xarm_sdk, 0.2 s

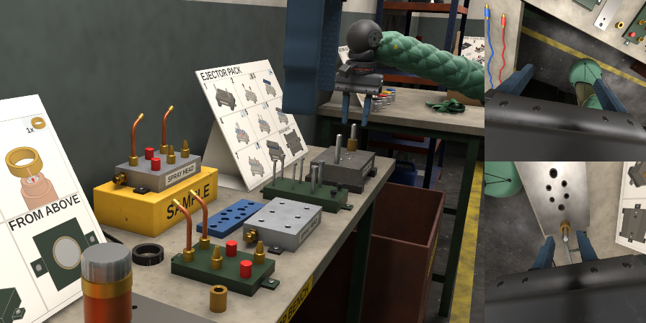R 521 -498 143, 0 -1 -100, 99 -17 1, 40. L 515 451 352, 0 0 -100, 0 -100 0, 110. Camera 465 835 403, 25 -93 -28, -96 -27 4
right.set_servo_cartesian([520.7, -497.6, 142.7, 179.7, 0.4, 80.4])
right.set_gripper_position(310)
left.set_servo_cartesian([514.6, 451.3, 351.6, -179.9, 0.1, 0.0])
left.set_gripper_position(850)

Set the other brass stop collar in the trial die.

right.set_servo_cartesian([525.2, -473.6, 161.0, 179.8, 0.4, 80.4])
right.set_gripper_position(372)
left.set_servo_cartesian([514.5, 451.3, 351.7, -180.0, 0.1, 0.0])
